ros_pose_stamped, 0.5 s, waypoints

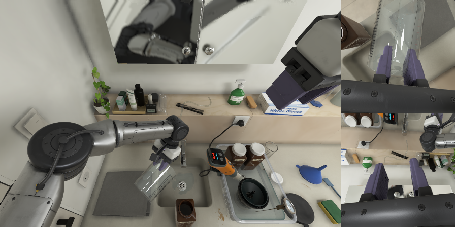R 403 -218 748, 26 5 -97, -17 98 0, 38. L 500 7 334, -34 38 -86, 74 68 1, 22. Base. Head -6 46. Camera 240 -8 890, 69 -7 -72, -10 -99 0
right_pose: {position: {x: 0.4027, y: -0.2178, z: 0.7479}, orientation: {x: -0.086, y: 0.988, z: 0.012, w: 0.131}}
right_gripper: {position: 0.0376}
left_pose: {position: {x: 0.5004, y: 0.0073, z: 0.3335}, orientation: {x: -0.387, y: -0.883, z: -0.111, w: 0.243}}
left_gripper: {position: 0.0219}
base: {forward: 0.0000, left: 0.0000, turn_left: 0.000}
head: {pan: -0.101, tilt: 0.801}

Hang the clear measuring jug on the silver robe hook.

right_pose: {position: {x: 0.4028, y: -0.2177, z: 0.7482}, orientation: {x: -0.086, y: 0.988, z: 0.012, w: 0.131}}
left_pose: {position: {x: 0.4812, y: 0.0295, z: 0.4547}, orientation: {x: -0.446, y: -0.880, z: -0.073, w: 0.144}}
left_gripper: {position: 0.0004}
base: {forward: -0.0001, left: -0.0003, turn_left: 0.000}
head: {pan: -0.099, tilt: 0.801}
